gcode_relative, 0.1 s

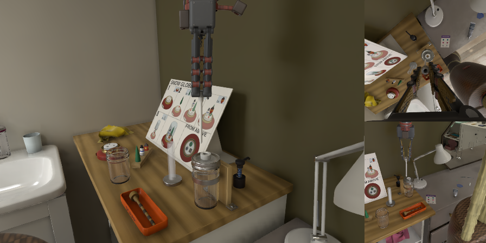R 492 248 304, -1 1 -100, -47 -89 0, 20. Camera 213 -225 382, 42 87 -28, 90 -44 -3

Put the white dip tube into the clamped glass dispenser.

G91 G1 X0.6 Y-1.9 Z-3.8 A0.0 B-0.2 C1.2 S14.6
